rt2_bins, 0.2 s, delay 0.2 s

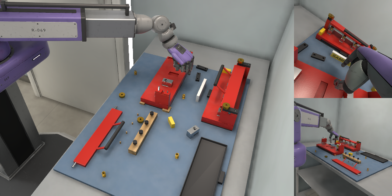R 659 420 95, 1 6 -100, 100 -7 0, 21, tips 15 18 122, 15 72 123, 6 36 87, -9 31 79, -19 32 71. Base. Camera 941 -473 820, -33 64 -69, 89 46 0

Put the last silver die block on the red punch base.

0 146 96 126 126 127 116 255 129 134 127 129 123 126 128 127 127 128 128 127 129 128 126 128 128 128
